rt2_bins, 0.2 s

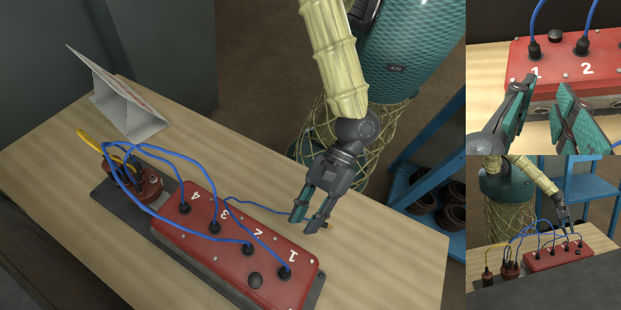R 868 -190 1025, 74 -17 -65, -44 -85 -28, 29. Camera 1123 -274 1566, -55 -20 -81, -35 94 1

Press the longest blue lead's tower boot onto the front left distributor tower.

0 113 136 122 146 156 101 190
